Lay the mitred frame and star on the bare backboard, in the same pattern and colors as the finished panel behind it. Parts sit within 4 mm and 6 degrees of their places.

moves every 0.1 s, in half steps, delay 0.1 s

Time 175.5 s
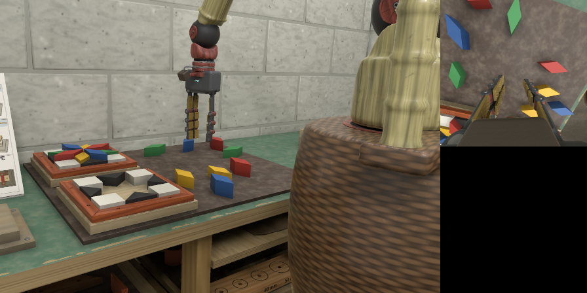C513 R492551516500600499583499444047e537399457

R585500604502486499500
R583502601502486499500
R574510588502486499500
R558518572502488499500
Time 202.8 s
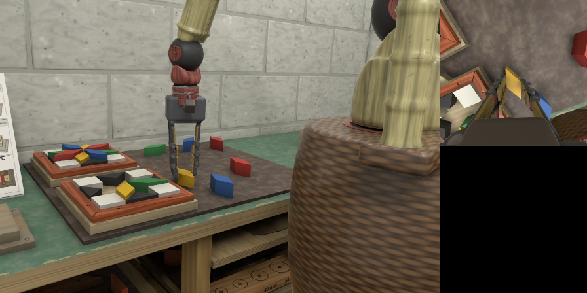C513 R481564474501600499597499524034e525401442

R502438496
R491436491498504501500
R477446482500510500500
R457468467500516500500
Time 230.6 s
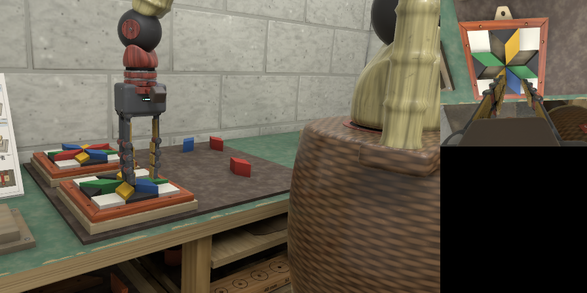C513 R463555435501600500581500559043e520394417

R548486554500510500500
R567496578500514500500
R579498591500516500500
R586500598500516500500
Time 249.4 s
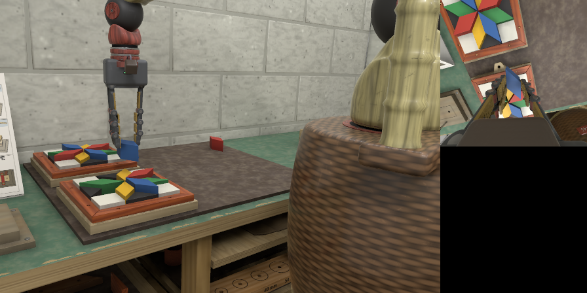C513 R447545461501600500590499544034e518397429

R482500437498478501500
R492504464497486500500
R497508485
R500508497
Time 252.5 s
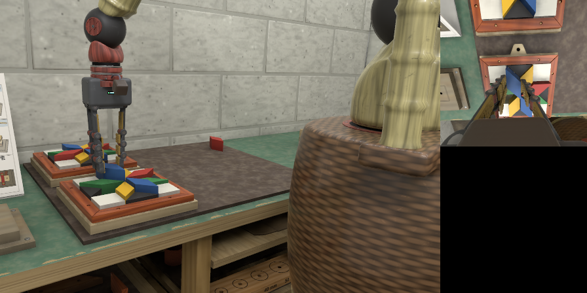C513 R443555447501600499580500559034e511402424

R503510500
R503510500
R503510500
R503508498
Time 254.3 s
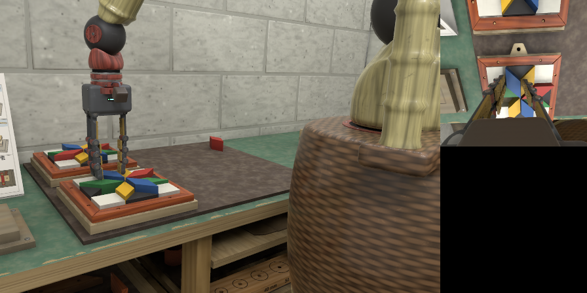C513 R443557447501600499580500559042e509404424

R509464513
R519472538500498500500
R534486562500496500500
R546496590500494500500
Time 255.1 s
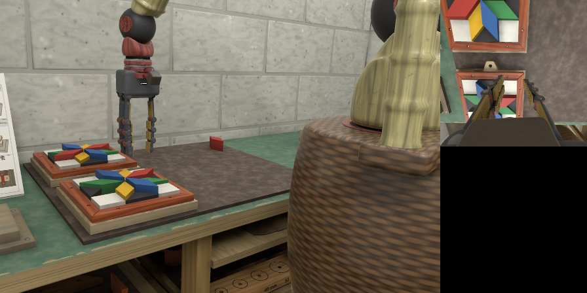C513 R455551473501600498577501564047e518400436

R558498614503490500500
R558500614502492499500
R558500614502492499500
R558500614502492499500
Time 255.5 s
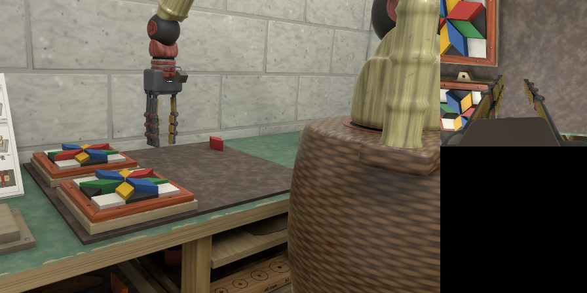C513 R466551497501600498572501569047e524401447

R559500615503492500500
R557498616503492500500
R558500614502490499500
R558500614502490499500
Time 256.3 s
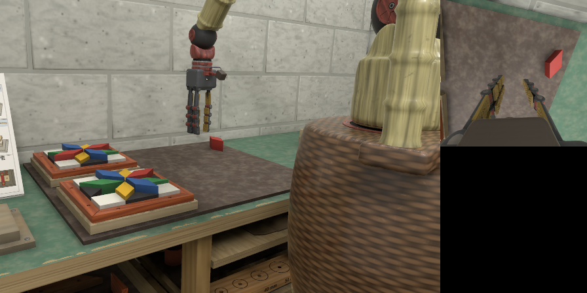C513 R489551544500600498563501577047e536410472

R553500607502492499500
R547506594503492500500
R540510575503494500500
R527516545
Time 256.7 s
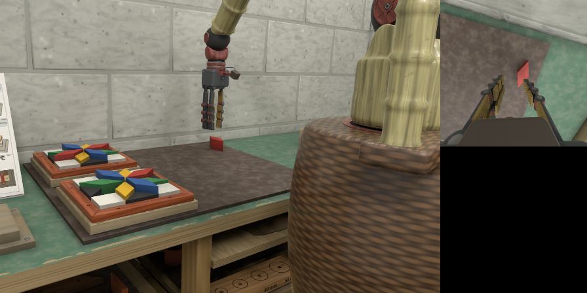C513 R500552565500600498559501581047e541418484

R512520521
R502522503
R499516498
R500508497
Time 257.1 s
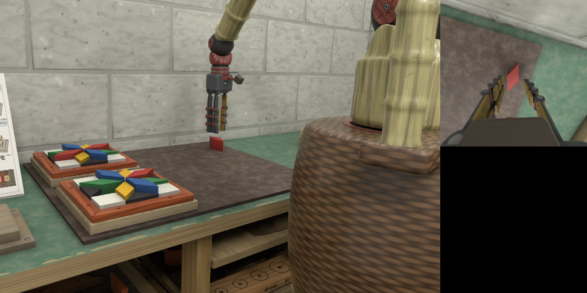C513 R502556570501600499558501581047e542423488

hold
hold
hold
hold
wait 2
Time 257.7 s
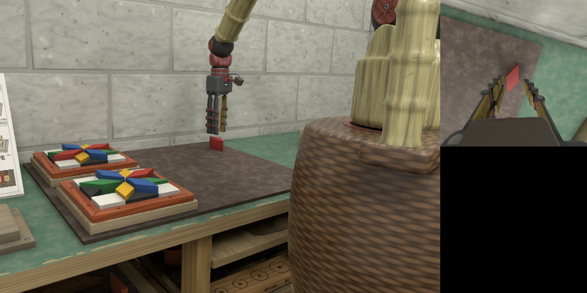C513 R502557570501600499558500581047e542424488

R499506496
R499514496
R499522496
R500522497
R502522496
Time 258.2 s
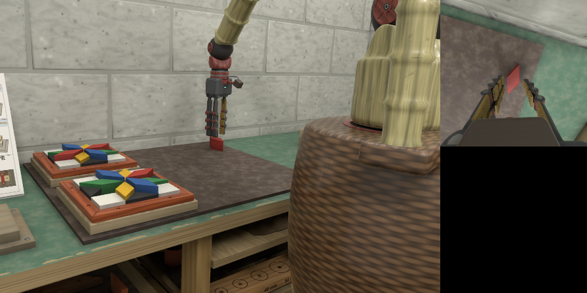C513 R502559570501600499558500581047e542426489

R502518496
R500512497
hold
R500500497
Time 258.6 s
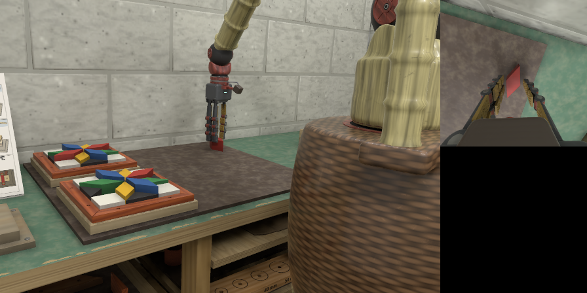C513 R502564570501600499558501581047e541428490

R502500499500498500478
hold
R500498497
hold
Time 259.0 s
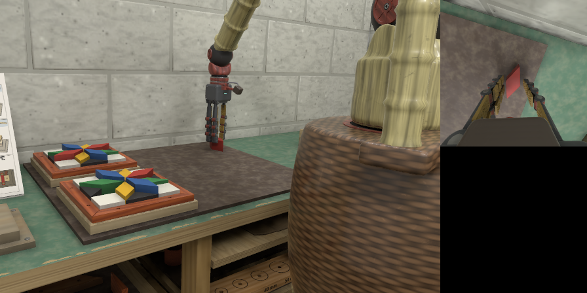C513 R502564570501600499558501582047e541429490

hold
hold
hold
hold
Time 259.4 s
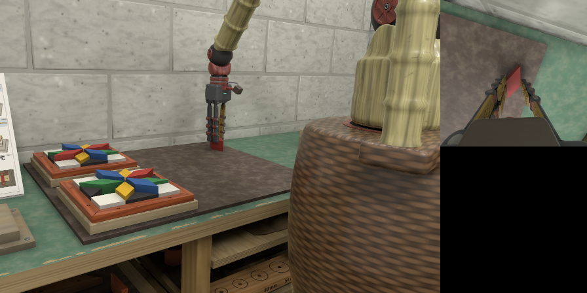C513 R502564570501600499558501582034e541428490

hold
hold
R500486497
R500470497
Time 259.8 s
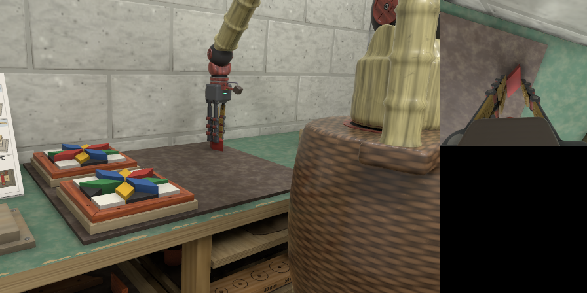C513 R502564570501600499558501582034e541428490

R500448497
R501434492500502500500
R496430481500504500500
R489436464500508500500
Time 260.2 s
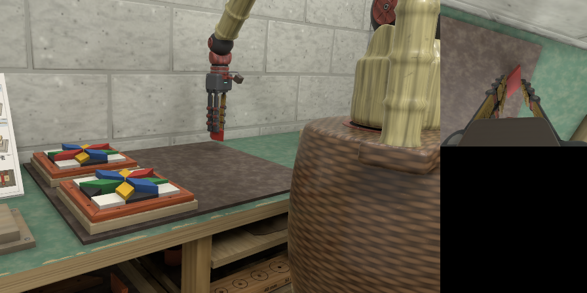C513 R502553570500600499558500581034e542422487

R476456438500514500500
R468476415500518500500
R462492400499522498500
R459496392497524500500
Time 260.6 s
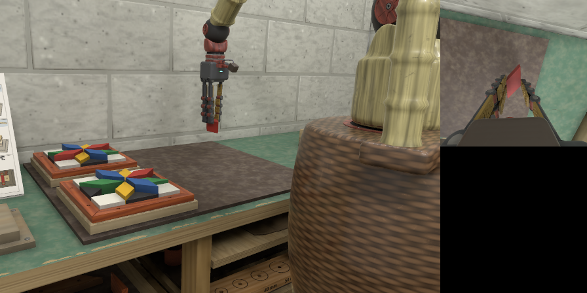C513 R497545556501600500567500575034e542412479

R459498392498524501500
R460500391498524501500
R460500391498524501500
R460498391498524501500
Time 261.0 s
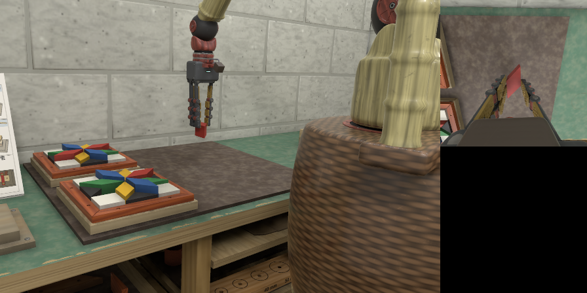C513 R488545534501600500579500562034e538404467

R460498391498522501500
R459498392498524501500
R459500392497524500500
R461500393497524500500
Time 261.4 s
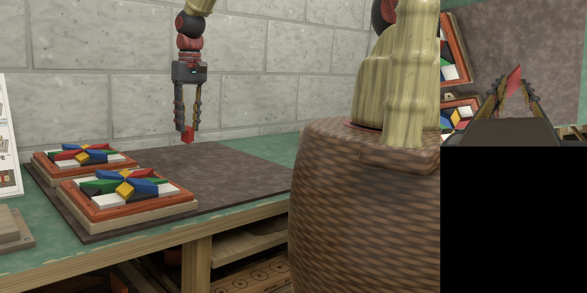C513 R479545512500600500588500547034e534399456

R461500393498524501500
R461498393498524501500
R461498393498524501500
R461498393498524501500
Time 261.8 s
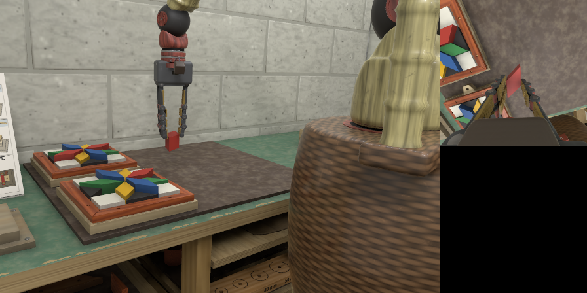C513 R471545490501600499595499532034e530395445

R461500393498524501500
R461500393498524501500
R461500393498524501500
R461500393498524501500
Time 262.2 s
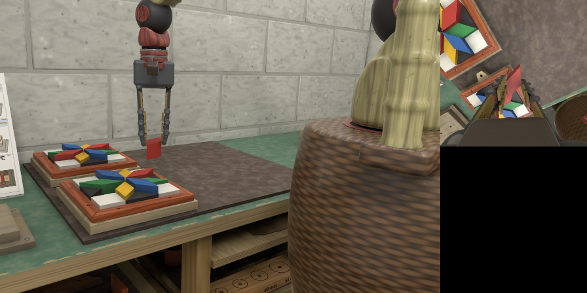C513 R462545468501600500599499515034e526393434

R460498394498522501500
R460498394498522501500
R461498395498524501500
R464500400498522501500
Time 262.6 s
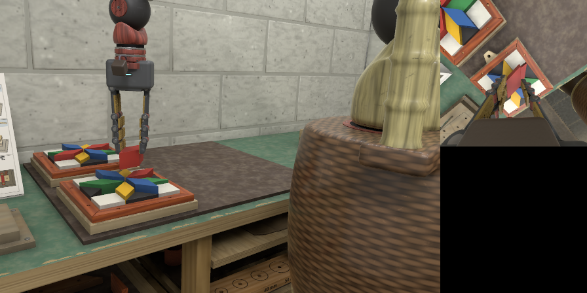C513 R453545446501600500600499498034e522393423

R471500417498518501500
R479502439498514501500
R488504465
R495508486498504501500
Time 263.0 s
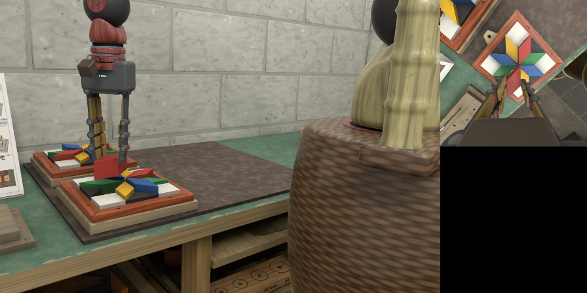C513 R447545431500600500599500486034e519394415

R500508497
R503508500
R503504498500500500500
R503500498
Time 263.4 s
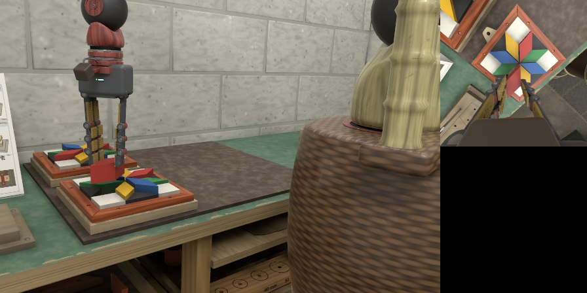C513 R447547430500600499599500485034e517395414

hold
hold
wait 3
R503500498
R503504498
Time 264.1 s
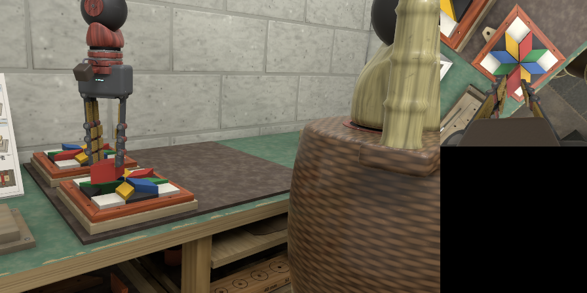C513 R447547430500600499599500485034e517395414

R503506498
R503508500
R503510500
R503512500
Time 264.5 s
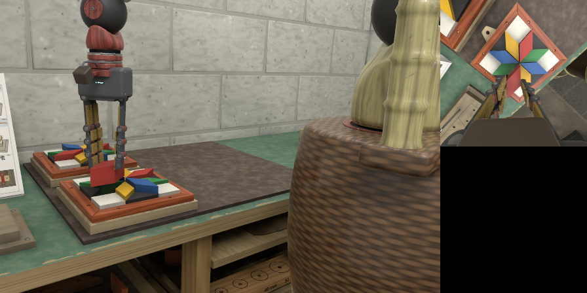C513 R447549430500600499599499485034e516396414

R503510498
R503510498
R503510498
R503510500
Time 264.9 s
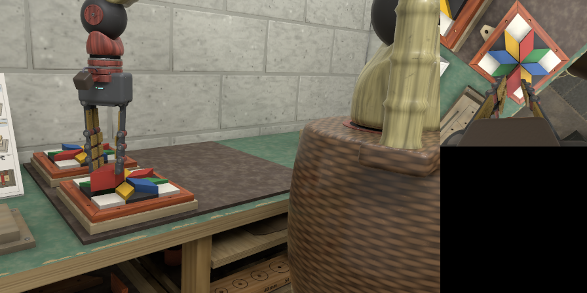C513 R447551430500600499599499485034e515397414

R503510500
R503510500
R503510498
R503510498
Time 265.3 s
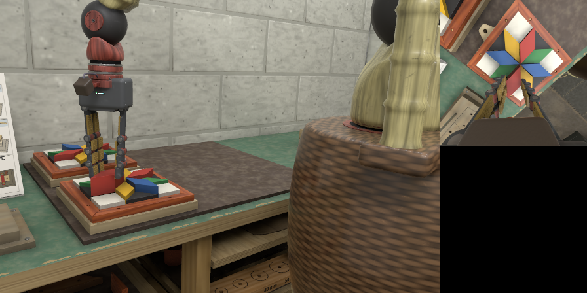C513 R447553430500600499599500485034e514398415

R503512498
R504512499
R504510499
R504510499
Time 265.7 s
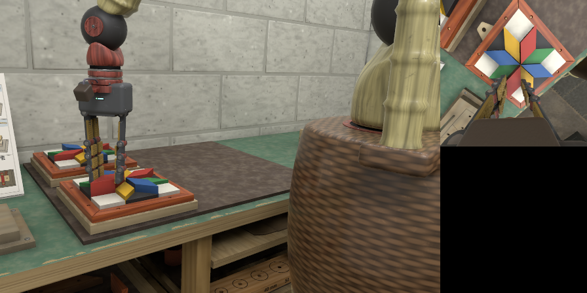C513 R447556430500600499599499485034e512400415

R502510499
R502510499
R502508499
R504504499
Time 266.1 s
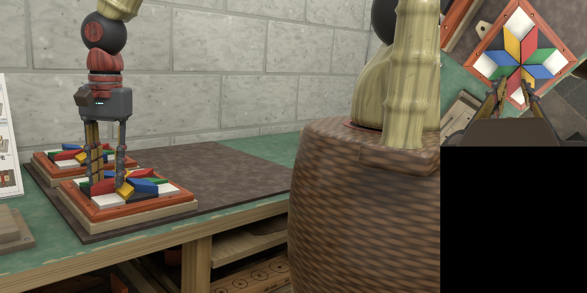C513 R447558430500600499599499485034e511401415

hold
hold
hold
R504500499500500500510
R504500499500500500508
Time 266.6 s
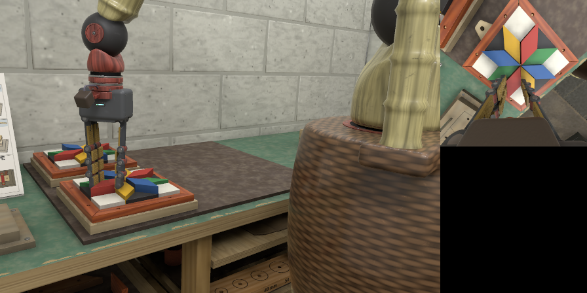C513 R447558430500600499599500485034e511402415

hold
hold
R502500499
hold
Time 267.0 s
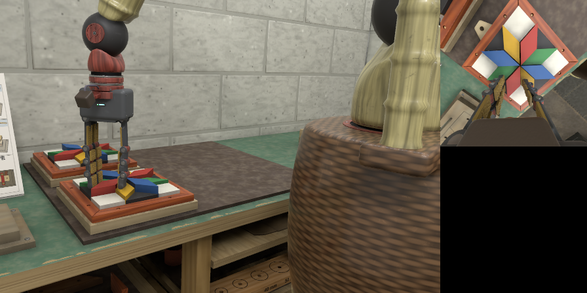C513 R447558430500600499599500485042e511402415

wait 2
R502498499
R502488499
R504472499
R504448499
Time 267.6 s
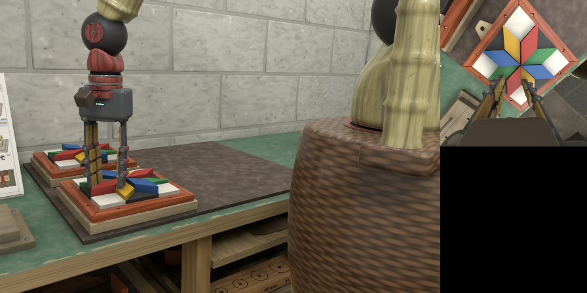C513 R447558430500600499599499485042e511401415

R508428501500500500528
R516416509
R531414520
R554426535
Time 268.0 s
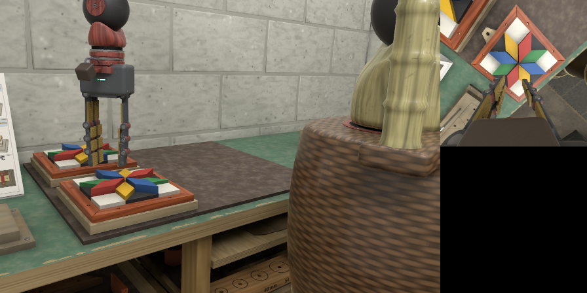C513 R448545431500600499599500485043e519393414

R574440550
R588464560502500499500
R592482565
R595496566
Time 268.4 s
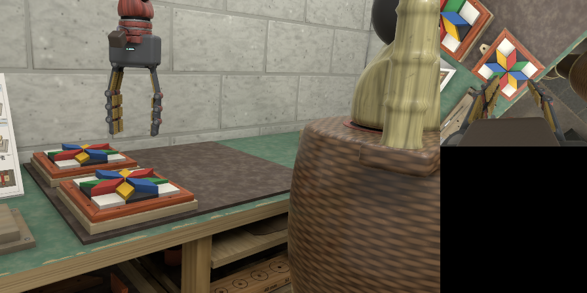C513 R461532440499600499599500485070e534383416

R595500566
R596502564
R594502564
R583502556
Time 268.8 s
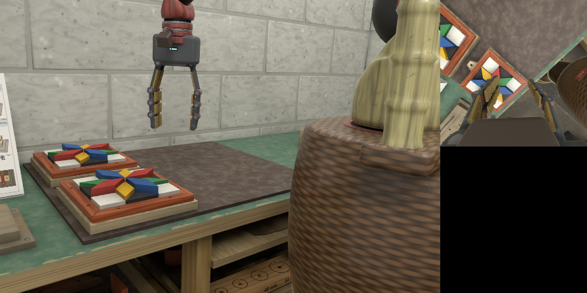C513 R480531453500600499599500485070e545380420

R569502547503500498500
R545502529
R525502514
R509500506
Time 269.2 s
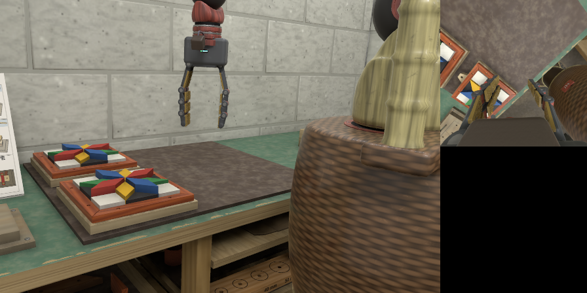C513 R494532462500600499599500485070e552378422

hold
hold
R504500499
hold
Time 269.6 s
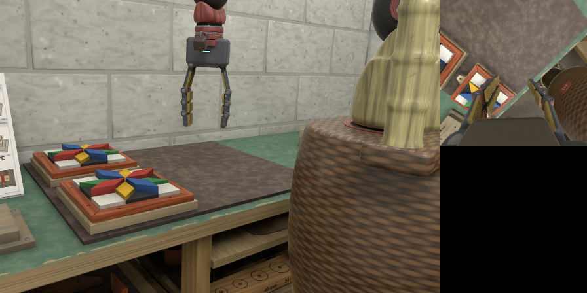C513 R494532463500600500599500485070e552378423

hold
hold
hold
hold
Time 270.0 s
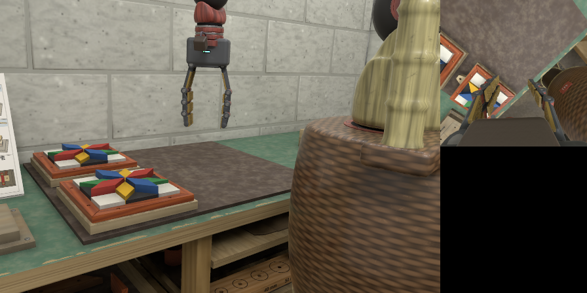C513 R494532463500600500599500485070e552378423

hold
hold
hold
hold
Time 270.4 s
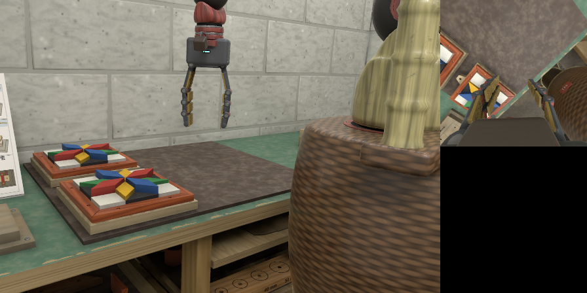C513 R494532463500600500599500485070e552378423

done
